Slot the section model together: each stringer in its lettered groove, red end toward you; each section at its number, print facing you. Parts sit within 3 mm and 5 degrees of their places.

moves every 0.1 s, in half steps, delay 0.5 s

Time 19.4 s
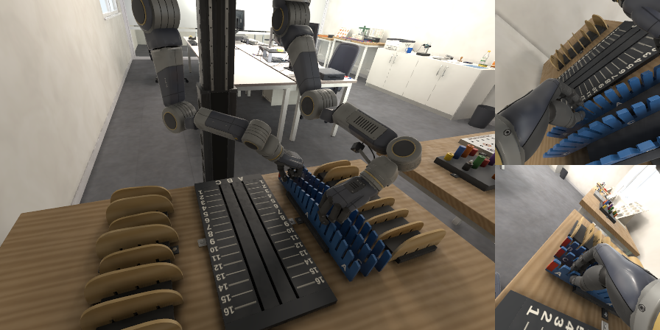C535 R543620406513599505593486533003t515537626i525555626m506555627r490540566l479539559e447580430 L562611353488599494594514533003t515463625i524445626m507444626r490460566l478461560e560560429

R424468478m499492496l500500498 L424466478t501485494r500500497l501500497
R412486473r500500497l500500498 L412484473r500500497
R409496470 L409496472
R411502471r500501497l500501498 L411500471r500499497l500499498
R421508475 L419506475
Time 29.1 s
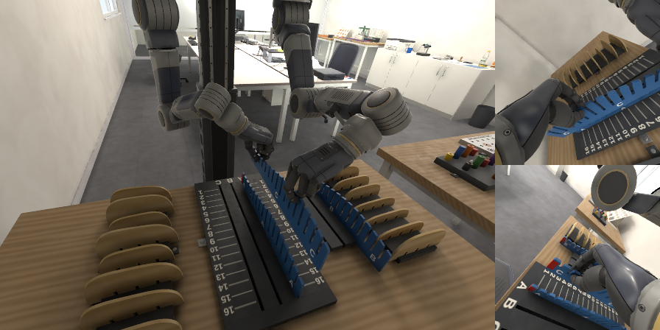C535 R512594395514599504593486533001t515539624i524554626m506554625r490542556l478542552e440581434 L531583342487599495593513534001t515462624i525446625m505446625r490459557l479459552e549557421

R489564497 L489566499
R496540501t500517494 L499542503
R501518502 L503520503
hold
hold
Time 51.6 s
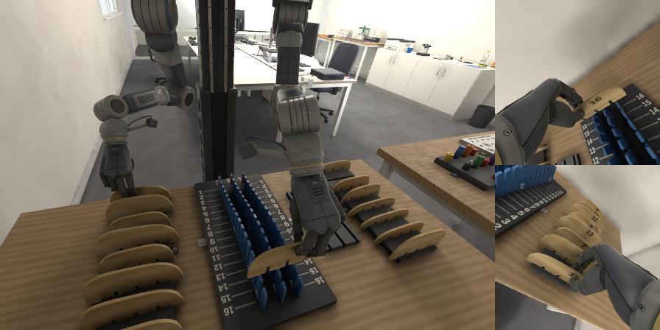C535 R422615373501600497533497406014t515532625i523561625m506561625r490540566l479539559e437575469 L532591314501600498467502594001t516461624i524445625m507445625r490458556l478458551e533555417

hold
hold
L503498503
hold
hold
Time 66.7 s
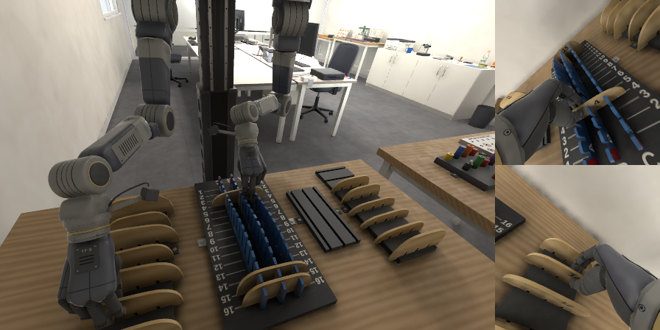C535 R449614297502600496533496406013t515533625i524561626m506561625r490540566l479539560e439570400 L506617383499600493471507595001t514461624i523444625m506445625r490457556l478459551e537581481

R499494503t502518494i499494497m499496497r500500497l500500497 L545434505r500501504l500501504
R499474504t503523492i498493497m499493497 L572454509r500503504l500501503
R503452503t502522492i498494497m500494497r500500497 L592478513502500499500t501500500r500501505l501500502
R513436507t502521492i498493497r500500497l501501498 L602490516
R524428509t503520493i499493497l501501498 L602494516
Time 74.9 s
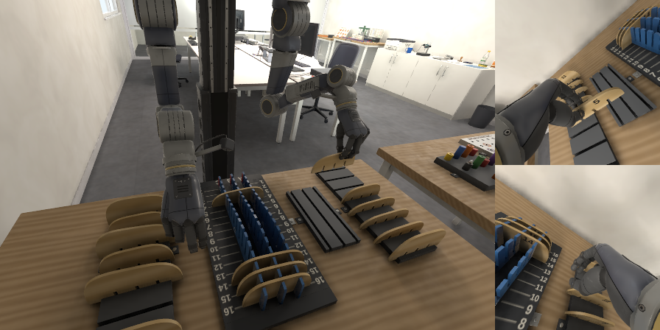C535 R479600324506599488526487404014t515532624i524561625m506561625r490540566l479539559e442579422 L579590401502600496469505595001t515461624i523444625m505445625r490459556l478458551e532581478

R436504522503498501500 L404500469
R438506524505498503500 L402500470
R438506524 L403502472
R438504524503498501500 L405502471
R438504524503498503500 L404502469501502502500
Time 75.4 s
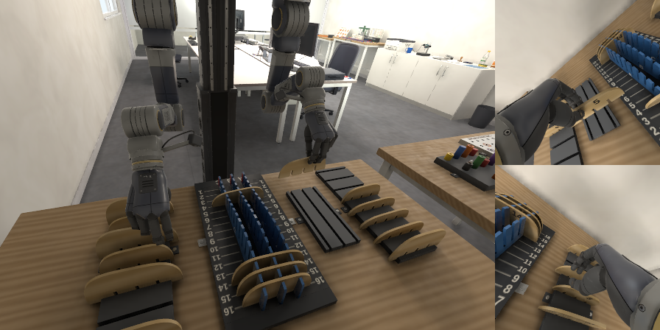C535 R461602329504600492528491404014t515532624i524561625m506561625r490540566l478539559e439581428 L552590392502600496469505595001t515461624i523444625m506445625r490457556l478458551e531581484

R442506522503498503500 L407506471
R454504519 L419522475
R463502516503500501500 L438538482e506498467
R474500512 L463538491e507498487
R486500509 L489526497
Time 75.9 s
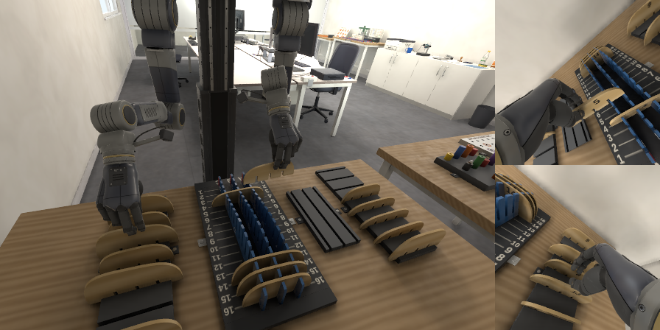C535 R444603335502600495530494405014t515532624i524561625m506561625r490540566l478539559e437581433 L525591383502600496470505595001t515461624i523444625m506445625r490457556l478458551e537581476

L497514503
hold
R501498502
hold
hold
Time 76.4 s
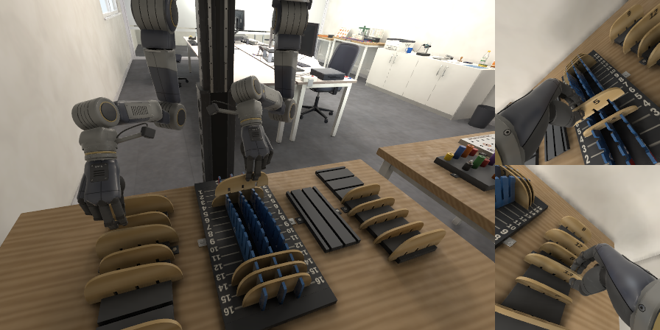C535 R433604339501600497530497405014t515532624i524561625m506561625r490540566l478539559e437582434 L508598377502600496470504595001t515461624i523444625m506445625r490457556l478458551e539581465

hold
R503498503 L503498503
L505498503
L503498503500498500500
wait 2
R503500497 L501504502496502501500
R506500494 L501510504492504502500
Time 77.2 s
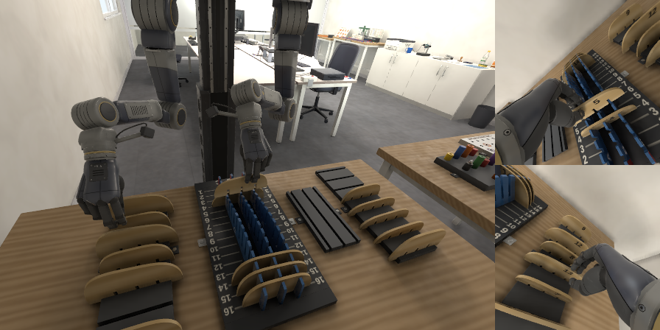C535 R433604339501600497530497405014t515532624i524561625m506561625r490540566l478539559e437581435 L508600378501600496470504595001t515461624i523444625m506445625r490457556l478458551e539581466

R509504489 L501522504494504502500
R510510484 L501532502496504501500
R508518487 L501540502
R505522494 L501540502498500501500
R502524499 L499538503
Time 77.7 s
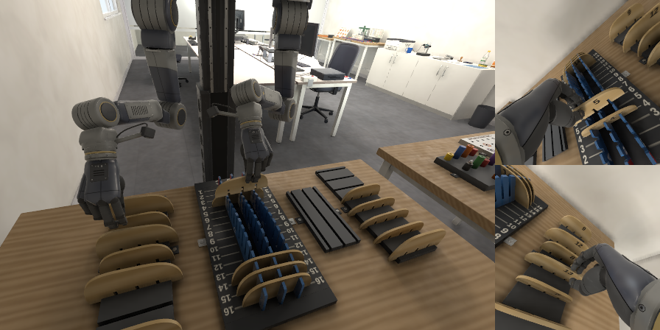C535 R433605339501600497530497405014t515532624i524561625m506561625r490540566l478539559e437581435 L508600378501600495470505595001t515461624i523444625m506445625r490457556l478458551e539581467

R501520502 L501536504501500502500
R501514502 L501530504
R501508502 L501522502503500501500
L501512502
hold
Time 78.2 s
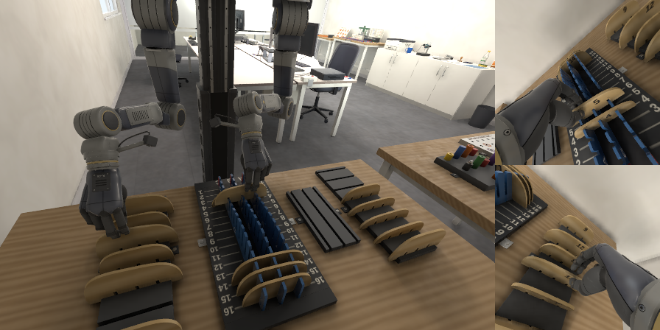C535 R435609335501600497530497405014t515532624i524561625m506561625r490540566l478539559e437581433 L508609378500600492472508596001t515461624i523444625m506445625r490457556l478458551e538581474

hold
Rt500505500i500495500m500496500 L501500502499500498500t500492497i500505498m500504498
Lt499500500i500501500m500501500
Rt500505500i500494500m500495500 Lt500501500i500498500m500498500
Rt500505500i500494500m500495500 L501498502t500502500i500497500m500497500
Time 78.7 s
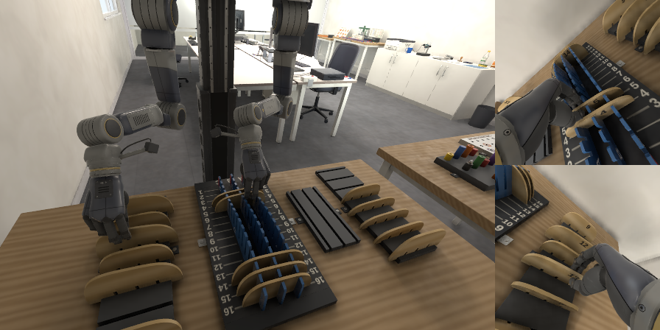C535 R435612335501600497530497405014t515532624i524561625m506561625r490540566l478539559e437581434 L508616378499600493472506596001t515461624i523444625m506445625r490457556l478458551e538581476

Ri500494500m500495500 L501484502t500503500i500496500m500496500
Rt500501500i499498500m500499500 L503466503t500505500i500495500m500495500r500501502l500501501
Rt501508497i498496498m500498498r500500499 L513442502i500497500r500504503l500500503
R501494502t502515494i498494497m499496497r500500497l501501498 L528430504r500502506l500501504
R501476502t502519492i498492496m499493496 L556446505r500501504l501503504
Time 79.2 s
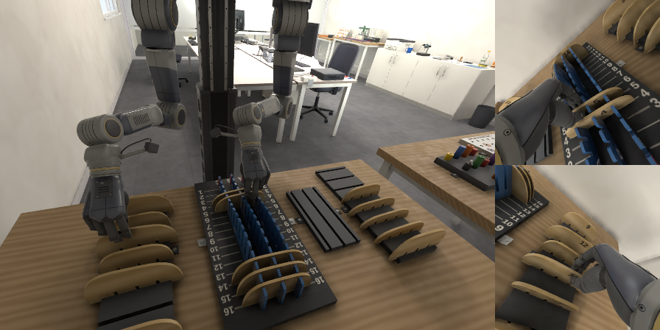C535 R435612335501600497530497405005t515537624i524556626m506557625r490540566l478539559e437581434 L508616378500600493472506596004t515463625i523443626m506444626r490457556l478458551e538581476

R503454503t502517493i498491496r500500497l501501497 L582472506r500500503l501502505
R510438505i498490496m500492497r500500497 L593488508r500499504
R521430508t502516494l500500498 L593492510500498500500
R534420514r500500497l500500498 L594494512r500500503l500500502
R545412517 L594496512
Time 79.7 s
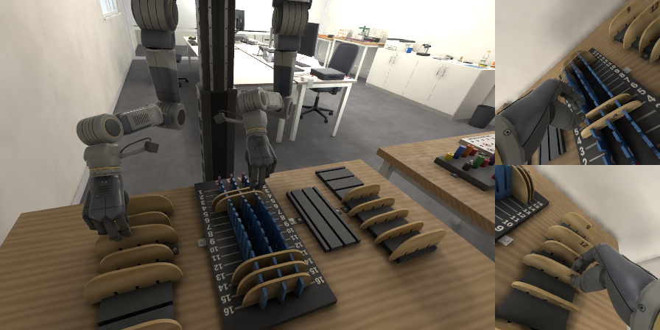C535 R435611335501600497530497405002t515539624i524555626m506556625r490540564l479539558e437581434 L513603378500600493473507596014t515467624i523438626m506439625r490460560l478459554e538581474

R555414516m499492496r500501497l500501498 L593498515501500497500r500501501
R566424511 L593500517r500500501
R580444502r500501498l500501498 L592502519
R592466494 L593502521
R599484488502498499500r499501498l500501498 L591504524
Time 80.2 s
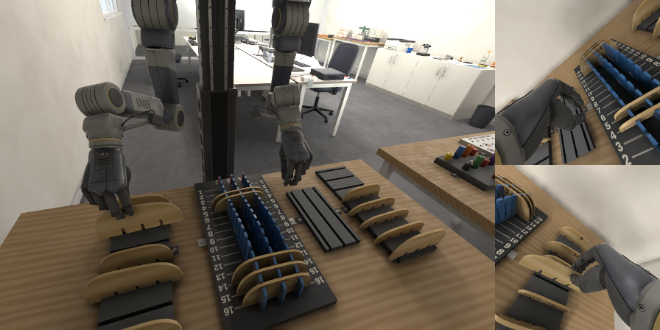C535 R441593337501600497530497405001t515539624i525554625m507555625r490540560l479540555e437581430 L538601380499600493472506596014t515467624i523438626m506438626r490459565l479461559e535581480

R601496483 L590506526501498497500
R601500483 L589508529
R601500483 L589508531
R601500483 L587508531
R600500483 L586512534
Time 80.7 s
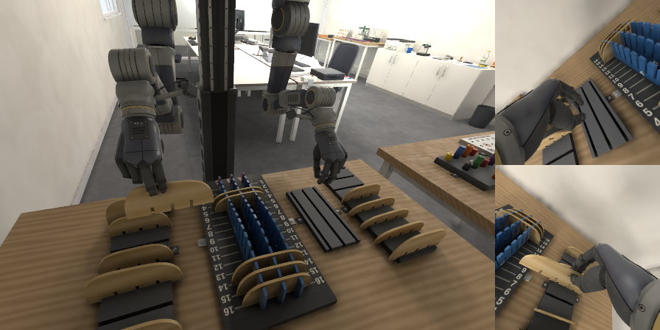C535 R463578338501600497530497405001t515539624i525554625m507555625r490541557l478541552e440579420 L564601385500600494472506596014t515467624i523438626m506438626r490460566l478461560e533581480

R599502481 L585514536
R597506482 L583514537
R588518485497500499500 L574514535
R570530488 L565512532501500497500
R540534494 L545508524
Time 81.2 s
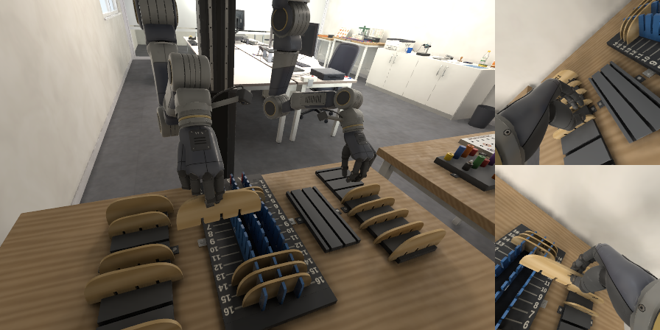C535 R491578332501600498531498405001t515539624i525554625m507555625r490542556l478542551e448575410 L589604392501600495471505596014t515467624i523438626m506438626r490460566l478461560e535582475

R514528498 L524502516
R500516500 L507500508
hold
L498498501
hold
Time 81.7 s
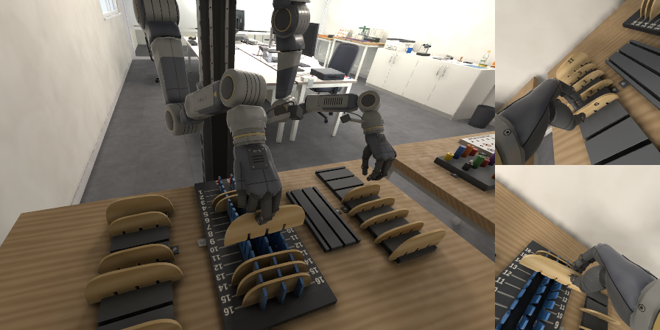C535 R515583327500600498531498405001t515539624i525554625m507555625r490542556l478542551e458569404 L610608401502600495471505596014t515467624i523438626m506438626r490460566l478461560e542581469

hold
hold
R496498501 L496498501
R494498502
L496498501
hold
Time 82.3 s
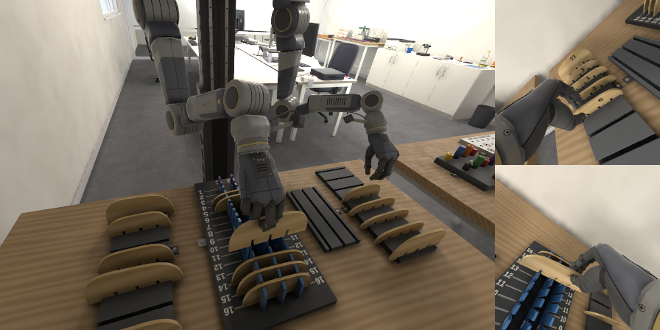C535 R516586327501600497531497405001t515539624i525554625m507555625r490542556l478542551e458570404 L612608402502600495471505596014t515467624i523438626m506438626r490460566l478461560e543581468

hold
R498504501497504499500 L497500499
R496512501492506496500 L498500494
R497528503 L501502489
R499540503497502499500 L502504487
R498546501t503516494m498491495r500501500 L500510485
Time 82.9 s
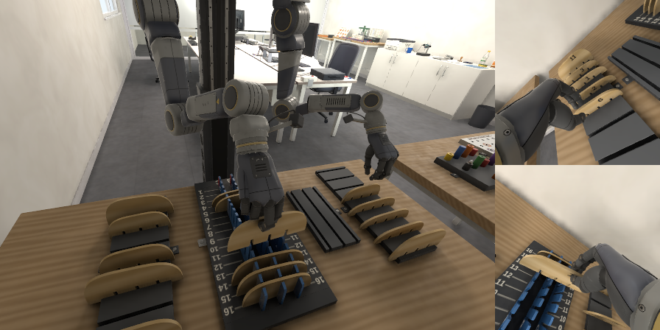C535 R515586327501600497531497405001t515539624i525554625m507555625r490542556l478542551e457570405 L612608402502600495471505596014t515467624i523438626m506438626r490460566l478461560e543581468

R498546501 L500514487
R497548503 L500516492
R497544503497500499500 L497518499
R497538503492500496500 L496520501
R497530503486500496500 L499518503
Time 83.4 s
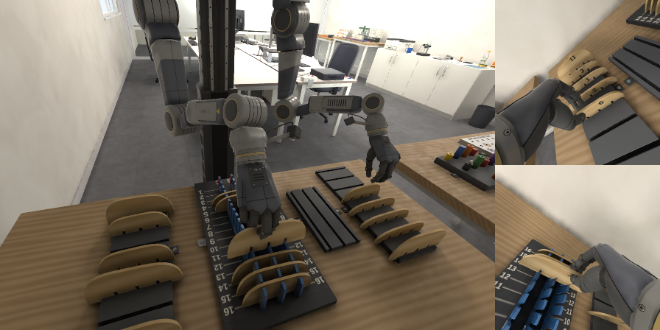C535 R515593327503600494528493404001t515539624i525554625m507555625r490542556l478542551e455572408 L612609400502600495471505596014t515467624i523438626m506438626r490460566l478461560e544581467

R495524506479502492500 L499514503
R495520506474502489500 L499512503
R497514505479500492500 L498508501
R499508504486498496500 L498504501
R499506503493500498500
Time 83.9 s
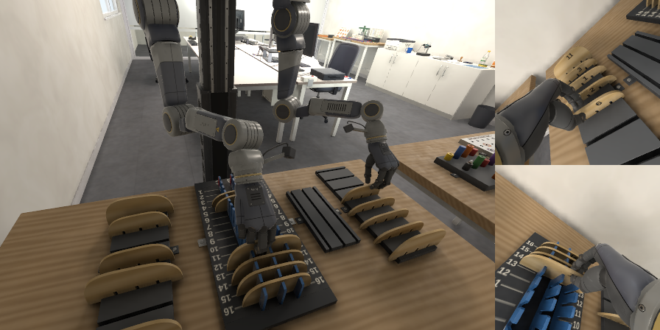C535 R515606327504599490527489404001t515539624i525554625m505555625r490543556l478542551e453575412 L612615398502600495471505596014t515467624i523438626m506438626r490460566l478461560e544581467

hold
hold
R498502501502500499500t502512496i498493497m500493497 Lt500496500i500505500m500505500
R496502501501500497500t501504499i499498499m500498499 Lt500495500
Rt500499500i500501500m500501500 Lt500495500i500506500m500506500
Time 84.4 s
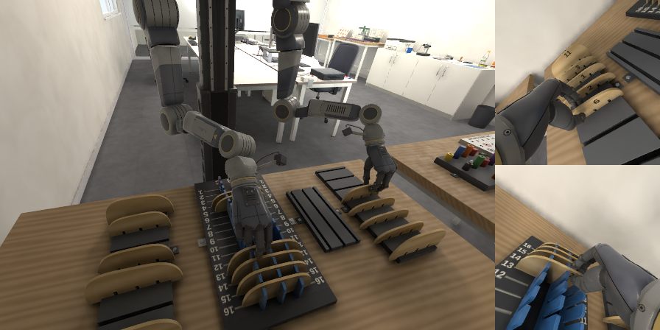C535 R515609327510596473526471408001t515539624i525554626m505555625r490543556l478542551e447578420 L612618398502600495471505596014t515467624i523438626m506438626r490460566l478461560e543581467

R498502501t500498500i500502500m500502500 Lt500495500i500506500m500506500
R498494501t500497500i500503500m500503500 Lt500495500i500506500m500506500
R496484501501500502500t500496500i500504500m500505500 Lt500497499i500502499m500502499
R494464500 Lt501489496i499504497m500503497r500500498l501500498
R486450502501500502500i500504500m500502500r500498502l500499501 L499494503t502483493i498507497m499505496r500500497l501500497
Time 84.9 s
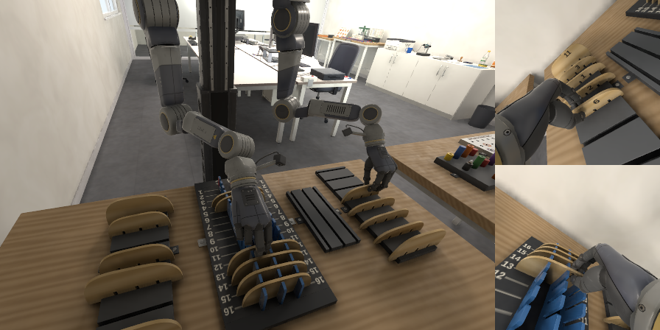C535 R515609327511595472526470408002t515539624i525555626m505556625r490543556l478542551e447579421 L612618398502600495471505596006t515464624i524443626m506443626r490460566l478461560e543581467

R464458505503500501500i499502500r500497504l501498505 L497474503t502482493i498508497m499507496
R444474507507500502500t500499500m501500500r500498506l500499504 L496454501i498510497m499509496r500500497l501500497
R431490507507500502500l501498506 L486440496i498510496r500500497
R428496506507498502500r500500502 L474432491l500500498
R429500508508498504500r500500502 L460424487m500508496r500500497l500500498
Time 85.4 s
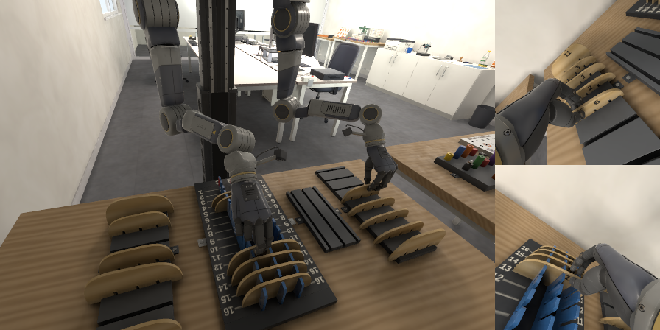C535 R514604327510596472526471408012t515534624i525560626m505561625r490543556l478542551e447579421 L612618398502600495471505596002t515462625i524445625m506445625r490460565l479461559e543581467

R431500507508500504500r500500502l500500502 L448418483
R430502510507500502500r500500502 L437422480r500499497l500499498
R430502512507500502500r500500502 L426434479
R431500513507500502500r500500502 L413456477
R431500513507500502500 L404476476r499499498l500499498
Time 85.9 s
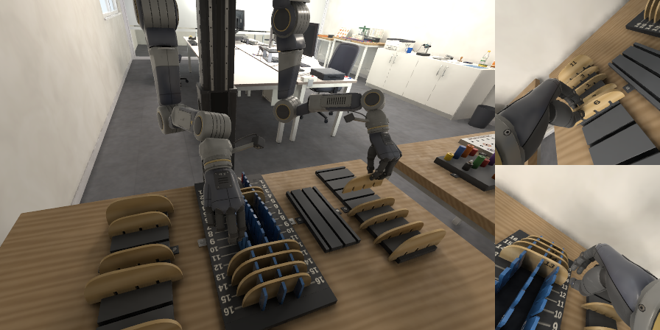C535 R498600329508597478527477407014t515533624i524561626m506561625r490540562l479539558e443580425 L609603397502600495471505596001t515461624i524446626m506446625r491460561l479461555e544581466

R432504517507500502500 L400492477
R433504519505500503500 L399498477
R433502521505498503500 L399500477
R434502523 L400502477r500498499l500499500
R434504525503500501500 L400502477
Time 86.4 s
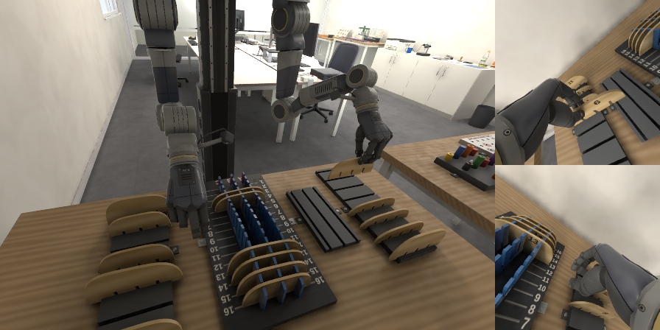C535 R479600332506599484528483405014t515533624i524561626m506561625r490540565l478539559e439581431 L589587390502600495471505596001t515461624i524446626m506446625r491459558l479460553e543581466

R436506529505500503500 L399500477
R438506528505500503500 L399500477
R438506528504500501500 L400500477
R438504528504500501500 L400500477
R438504530505500503500 L400502477
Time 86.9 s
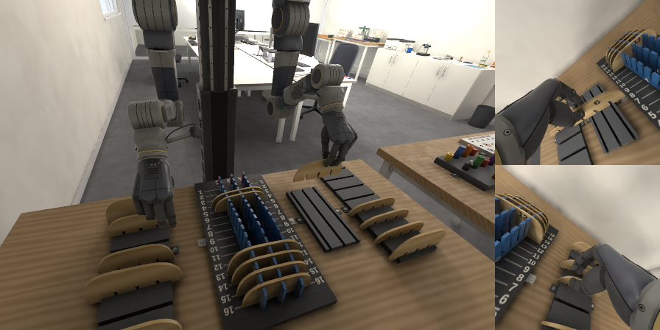C535 R461601338505599489529488405014t515533624i524561626m506561625r490540566l478539559e437582438 L561586384502600495471505596001t515461624i524446626m506446625r490457556l478458551e537581472

R438504530 L401504479
R441504527503500501500 L403508478
R453504523504500501500 L417526482
R464504518 L435542487499500503500
R474502512 L464540492
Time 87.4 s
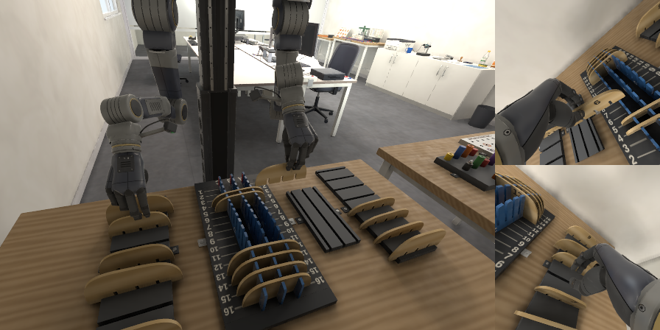C535 R443603345503600493529492405014t515533624i524561626m506561625r490540566l478539559e437581444 L533587377502600495471505596001t515461624i524446626m506446625r490457555l478458551e538581469

R484500509501500502500 L487530500
R494498506 L499516503
hold
hold
hold
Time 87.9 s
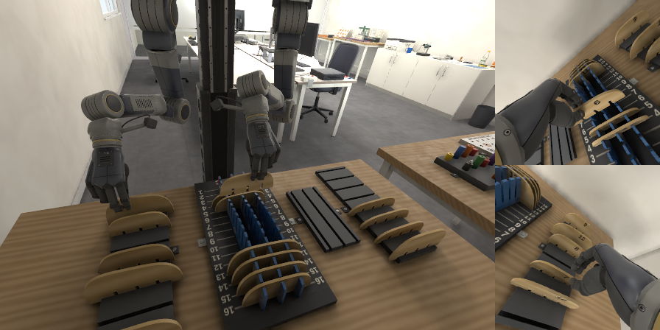C535 R430604351502600495529495405014t515533624i524561626m506561625r490540566l478539559e438581447 L511594372502600495471505596001t515461624i524446626m506446625r490457555l478458551e538580460

hold
hold
R505498503 L503500503
hold
L503498503
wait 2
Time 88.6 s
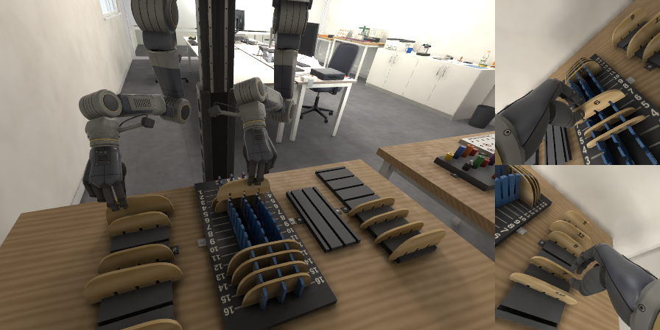C535 R428604352502600496529495404014t515533624i524561626m506561625r490540566l478539559e438581447 L510597371501600495471505596001t515461624i524446626m506446625r490457555l478458551e538580461

R503502497 L499508503498496501500
R506508492 L499518504496494501500
R510516484 L501528504496496501500
R512524484 L501536502
R507530489 L501542502
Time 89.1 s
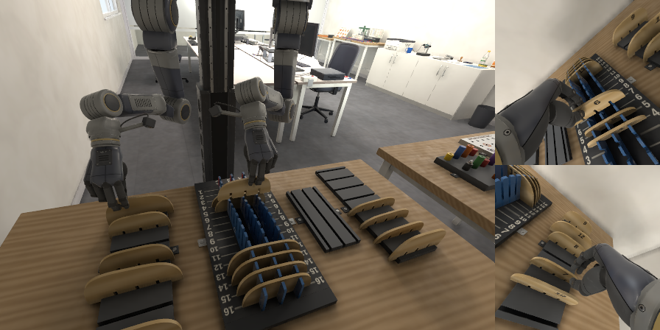C535 R429604352502600496529495405014t515533624i524561626m506561625r490540566l478539559e438581447 L511597372501600495471505596001t515461624i524446626m506446625r490457555l478458551e538580462

R503532497 L501542504
R503530501 L501538504
R501528504 L501536504
R501520502 L501530502
R501514502 L501522502
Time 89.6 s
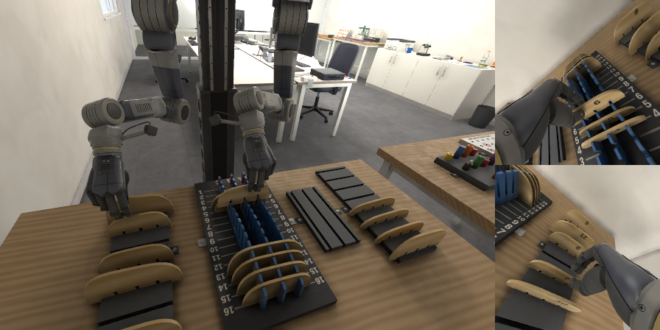C535 R431609348502600496529495404014t515533624i524561626m506561625r490540566l478539559e438581446 L510604372501600493468507595001t515461624i524446626m506446625r490457555l478458551e537581465

L501510502
hold
hold
Rt500504500i500494500m500495500 L501500502t501491497i499505498m500504498
L501500502501500497500t500501500i500501500m500501500
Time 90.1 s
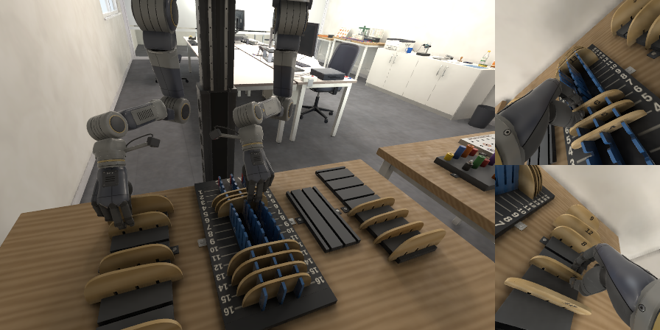C535 R431616348502600496529495404014t515533624i524561626m506561625r490540566l478539559e438581447 L510614372501600493468507595001t515461624i524446626m506446625r490457555l478458551e537581469

Rt500504500i500493499m500495500 Lt500502500i500498500m500498500
Rt500504500i500493499m500495500 L501498502t500502500i500497500m500497500
Rt500504500m500495500 L501482504t500503500i500496500m500496500
Rt501500500i500499500m500497500 L503460503499500503500t500505500i500494500m500495500r500501502l500501501
Rt501507497i499498498m500498498r500500499 L523440505t500504500i499496500r500504504l501502505
R501494502t502514495i498495498m499496497r500500497l501500497 L547432508t500502500r500501505l500501503
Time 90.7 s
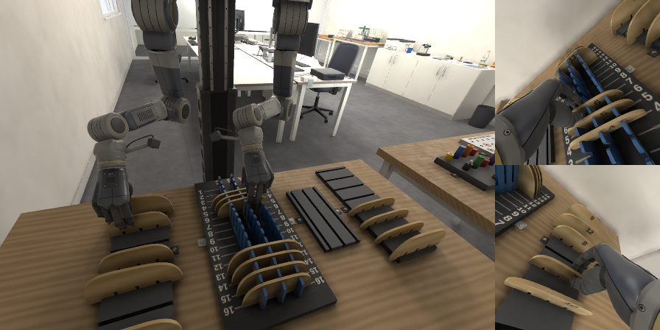C535 R431617348502600496529495405008t515535624i524557626m506558625r490540566l478539559e438581448 L511615372502600493468507595002t515462624i524445626m507445625r490457555l478458551e537581469

R501476502t502519493i498492497m499494496 L573456513r500501503l501502506
R503454503t502517494m499493496r500500497 L595484514r500500506
R511438507i498491496m500492496r500500497l501501497 L604498518
R522428510 L605500519r500501505l500500502
R538420515r500500497 L604502518501500497500r500500502
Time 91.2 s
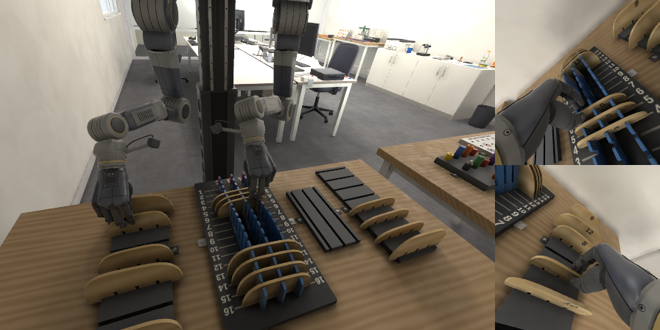C535 R431617348502600496529495404004t515535625i524554625m506554626r490540566l478539559e438581448 L513607372501600493468507594013t515467624i524439626m507439625r490458557l478459552e537581468

R552416519r500501497l500500498 L602500516
R565422519 L603502514
R576434520r500501497l500500498 L605504513
R588458520 L604504509500502500500
R597478522 L603504507
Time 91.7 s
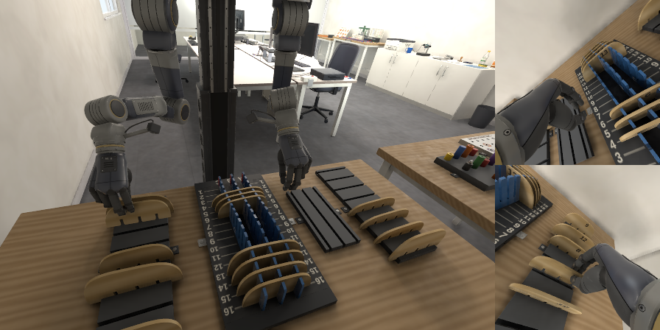C535 R433604349502600495529495405001t515538624i524553625m507554625r490540561l479540555e437581446 L537601376501600493468507595014t515468624i523439626m507439626r490460565l479461559e536582477

R601492521r500501499l500501499 L604508503
R602498518 L603510501
R604502518 L602510499
R603502520r499502499l500501499 L602510497499500498500e544492461
R603502520 L602510497
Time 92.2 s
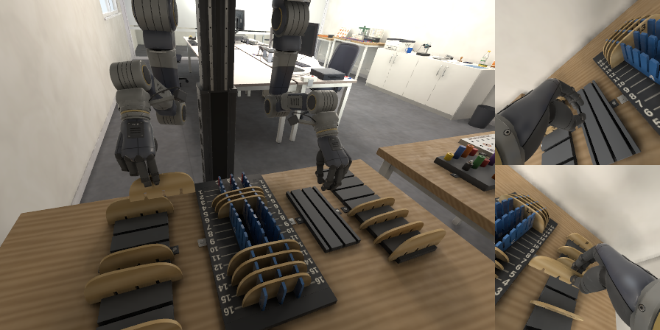C535 R452586354501600495529495404001t515538624i524553625m507554625r490541557l479540552e436581442 L566602379501600494469506595014t515468624i523439626m507439626r490460566l478461559e535582475

R600506519 L600510498
R587522517 L593508496
R569536514 L583508497501500497500
R541536510 L559504500
R514528506 L536500501
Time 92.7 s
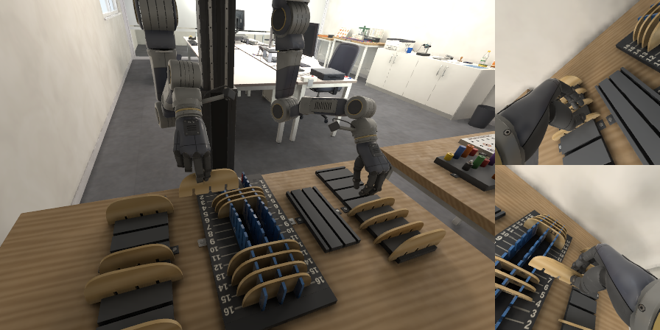C535 R481585359501600496529495404001t515538624i524553625m507554625r490542556l478541551e436582437 L595605378501600494469506595014t515468624i523439626m507439626r490460566l478461559e543580464

R499516504 L515498500
R496504501 L501498502
hold
hold
hold
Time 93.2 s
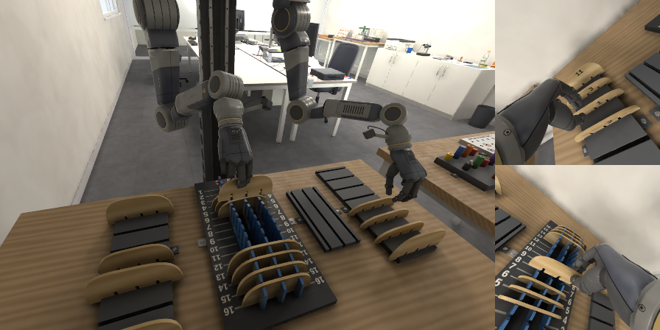C535 R503592362501600496529495404001t515538624i524553625m507554625r490543556l478542551e440581431 L619608377502600495470506595014t515468624i523439626m507439626r490460566l478461559e556576455

hold
R496500501 L496498501
L494498500
hold
R496498501
hold
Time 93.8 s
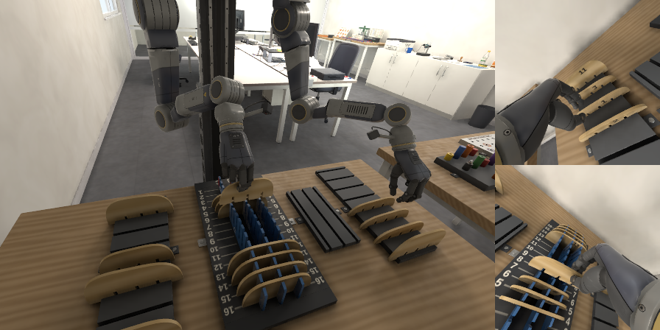C535 R503594362501600496529495405001t515538624i524553625m507554625r490543556l478542551e439581432 L621608377502600495470506595014t515468624i523439626m507439626r490460566l478461559e557575454

hold
R498508501501502496500 L499504496
R497518499501502491500 L501510489
R496530499 L501518483
R496540501 L502526480
R499544503 L500530487
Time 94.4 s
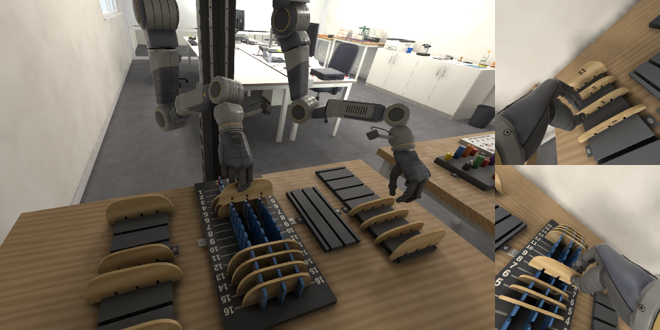C535 R503594362502600496529495405001t515538624i524553625m507554625r490543556l478542551e439581432 L621608377502600495470506595014t515468624i523439626m507439626r490460566l478461559e557575454

R498544501 L498532494
R498542501 L498532501
R499540503 L499530503
R497534503 L499522503
R497524503 L498512501
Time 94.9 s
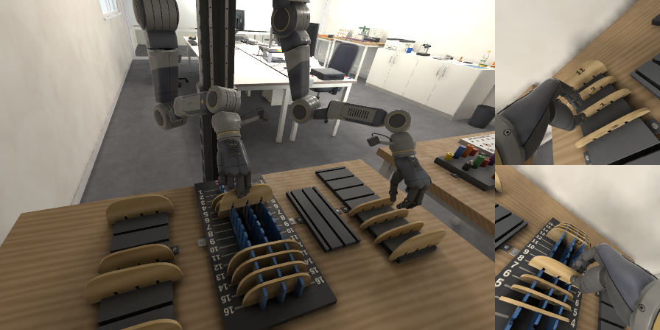C535 R502601362505600496528495404001t515538624i524553625m507554625r490543556l478542551e436582436 L621613373502600495469506595014t515468624i523439626m507439626r490460566l478461559e558574453

R499512503 L498504501
R499504503
hold
hold
R498498501501500497500t501508497i499496498m499496498 Lt500495500i500506500m500506500
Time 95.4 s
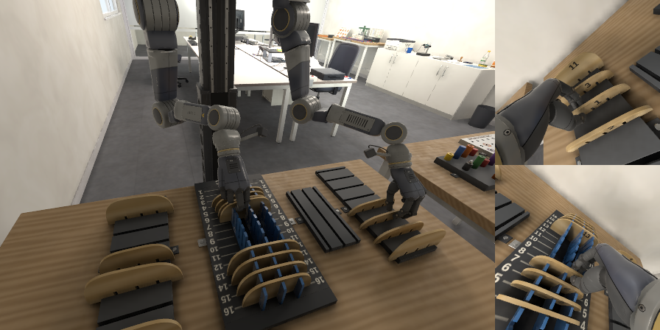C535 R503612362505600496528495404001t515538624i524553625m507554625r490543556l478542551e434582439 L622621373502600495470506595014t515468624i523439626m507439626r490460566l478461559e558575453

Rt500499500i500499500m500499500
Rt500498500i500502500m500502500 Lt500495500i500506500m500506500
Rt500498500i500503500m500503500 Lt500495500i500507500m500506500
R497494503t500497500i500504500m500504500 Lt500499500i500504500m500501500
R497488503t500496500i500504500m500504500 Lt500493498i499504498m499503498r500500499
R499478503498500501500t500495500 Lt501486494i498506496m499505496r500500497l501500497
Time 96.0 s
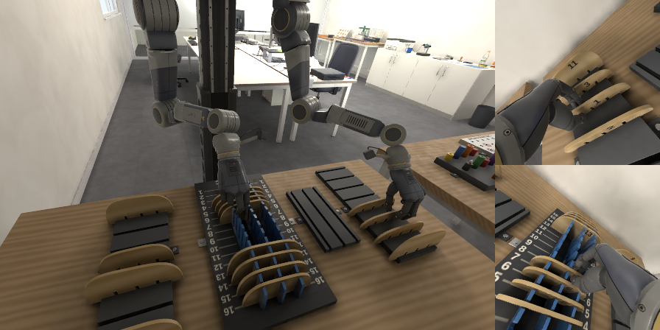C535 R503614362506600497528495404001t515538624i524553625m507554625r490543556l478542551e434582440 L622622372502600495470506595013t515467624i523439626m507440626r490460566l478461559e558575453

R498468501 L499494503t502481493i498507496m499507496
R493458498t500499500i500502500m500501500r500499502l500499501 L499474503t502483493i498508496r500500497
R485454492t500501500m500501500r500498504l500498504 L496454501i498510496m499509496r500500497l501499498
R470462486i499502500r501497505l501497504 L487440498t502484494l501499498
R459476482501500502500r500499506l501499505 L474430491r500500497l500499498
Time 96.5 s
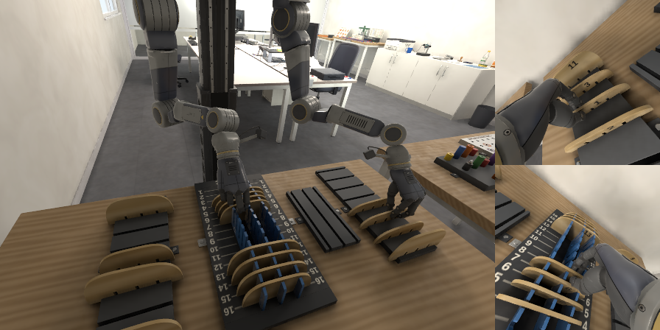C535 R502613362506600497528495404008t515535624i525558625m507559625r490543556l478542551e434582440 L622622372503600495469506595003t515464625i524446627m507446626r490460566l478461559e558575453

R452488482 L458422488
R449496478r500500504l500500502 L445416486r500499497l500500498
R449500478l500500502 L432422490
R451500478r500500502 L422434497r500499498l500499498
R451500478499500503500r500500502l501500502 L411458509
